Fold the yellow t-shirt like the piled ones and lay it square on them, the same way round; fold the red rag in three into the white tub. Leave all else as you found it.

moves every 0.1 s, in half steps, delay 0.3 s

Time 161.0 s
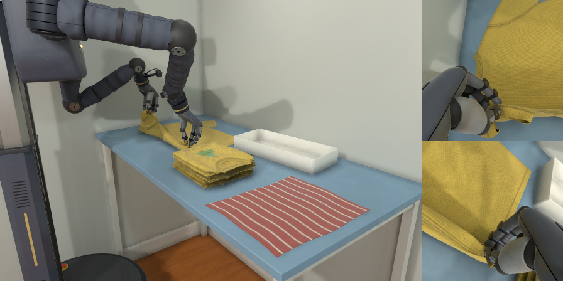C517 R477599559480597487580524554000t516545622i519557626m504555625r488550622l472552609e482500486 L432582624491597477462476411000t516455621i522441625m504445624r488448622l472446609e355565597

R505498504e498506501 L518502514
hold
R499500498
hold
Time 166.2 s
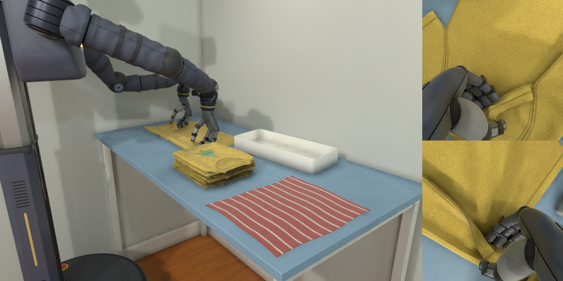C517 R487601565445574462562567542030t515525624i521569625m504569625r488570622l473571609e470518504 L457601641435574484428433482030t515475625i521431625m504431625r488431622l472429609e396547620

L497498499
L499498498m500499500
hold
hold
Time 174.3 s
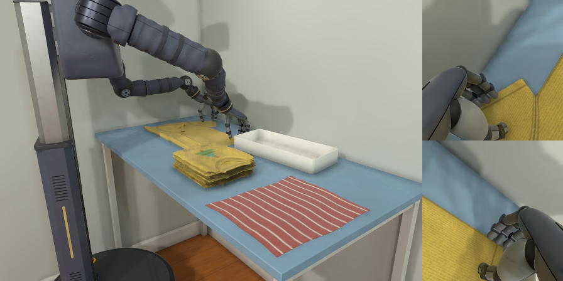C517 R527603594502600501583498556038t515520624i521573625m504574625r488574622l473576609e500520506 L497603666503600501401503487039t515480625i521426625m504426626r488427622l472424609e400555631

R499506498 L500506500
R499506498 L500504500
R500504500 L499504498
hold
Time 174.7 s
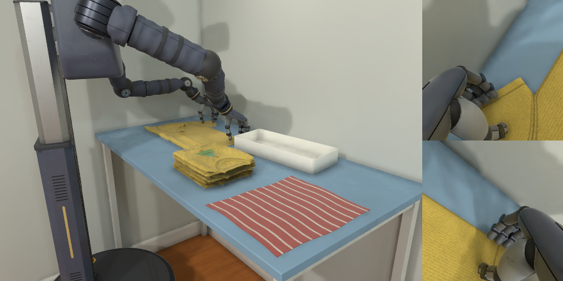C517 R527605594502600501583497556038t515520624i521573625m504574625r488574622l473576609e499521507 L497605666503600501401503487039t515480625i521426625m504426626r488427622l472424609e400555630

hold
L500500500
hold
hold
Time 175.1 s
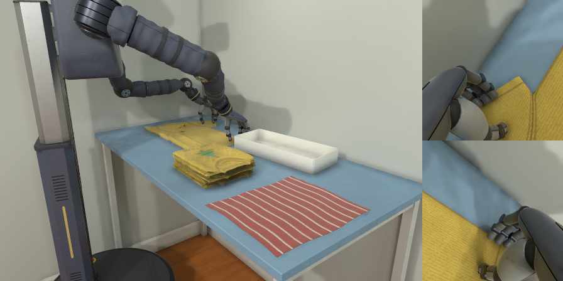C517 R527606594502600501583497556038t515520624i521573625m504574625r488574622l473576609e499522507 L497606666503600501401503487039t515480625i521426625m504426626r488427622l472424609e400555630

R500504500 L500502500
R500508500
R500508500 L500504500
R501510497
L500504500
hold
R502508499t501500501
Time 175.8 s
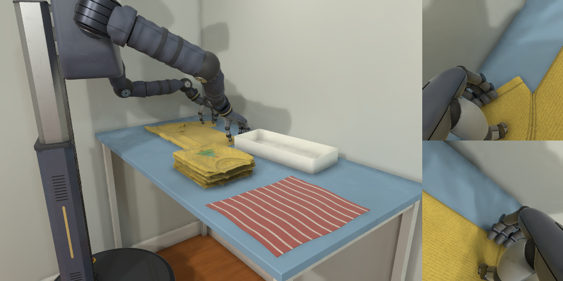C517 R527606594502600502583497556039t514520624i521573625m504574625r488574622l473576609e498522507 L497606666503600501401503487038t515480625i521426625m504426626r488427622l472424609e400555630

Rr500497500l500498500 L500506500t500499500m500501500r500502500l500503500
R499508498t501506500i500497500m500499500r500494500l500494500 Lt501495499i500502500m500502499r500505500l500506500
R496508498t501512498i500494499m500497499r500494500 L498508501t501489498i500505499m500503499
R498510497t502519495i500490498m500494499r500496500l500496500 L497506499t502482496i500509499m500505499
R498508497t502523493i500488497m500493498r500497500l500497500 L496506500t502476493i500512497m500507498r500502500
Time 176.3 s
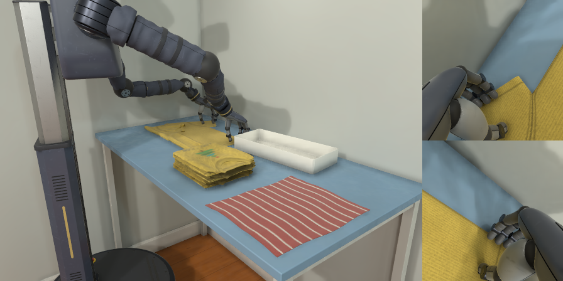C517 R527606594502600501583497556038t515520625i521573625m504574625r488574622l473575609e498522507 L497606666503600501401503487038t515479624i521426625m504427625r488427622l472425609e400555630

R498506497t502516495m500494499r500497500l500497500 Lt502479493i500511497m500507498r500503500l500502500
R498506497t501508498i500494499m500495500r500496500l500496500 L496504500t501488496i500508498m500506499r500504500l500504500
R495506496t500502500r500496500l500496500 L494504499t500497500r500505500l500505500
Rm500497500r500497500l500496500 L494504499t500500501i500504500m500503501r500504500l501504500
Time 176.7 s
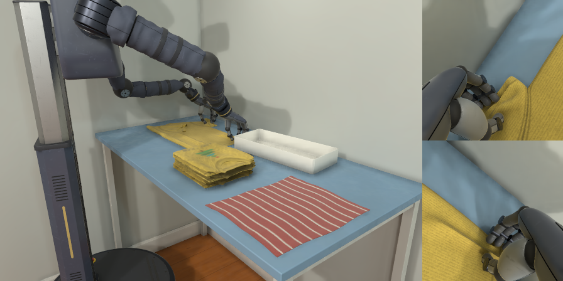C517 R527607593502600501583497556013t516538620i521563624m504568624r488567622l473569609e498523507 L496607666503600501401503487014t516462621i521435624m504432624r488432622l472430609e400555630

R495506496t500501501i500497500r500497500l500496500 L496506500t500501501r500503500l501504500
R496508498m500498500r500497500 L496506500t500500501r500503500
R496508498i499496499 L494508499t500500501m500502500r500503500l500503500
R493510497t500504499i499495499m500497500r500497500l500498500 L494508499t500498500i499504500
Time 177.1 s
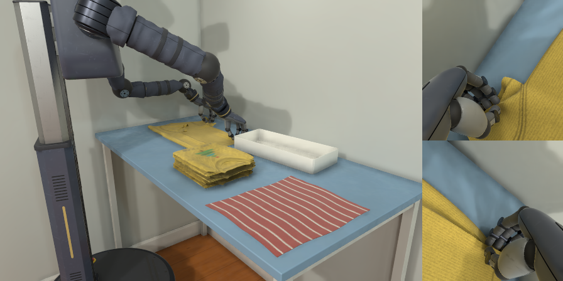C517 R526607593503600502583497556003t517544619i521560623m504563624r488563622l472565609e498523506 L495607666504600501401504487001t517455619i521439623m504438623r488437622l472435609e399555630

R493510497i500494499 L494508499t500496499m500502500r500502500l500502500
R495508496t501507498i500493499m500497500 L493508500t501493498i499507499m500503500r500502500l500502500
R495510496t501510496i500491497m500496499r500499500l500498500 Lt501491496i500508497m500504499r500502500l500502500
R495510496t501514494i499489496m500495499r500498500 L494510501t501488495i500510497m500505499r500502500l500502500
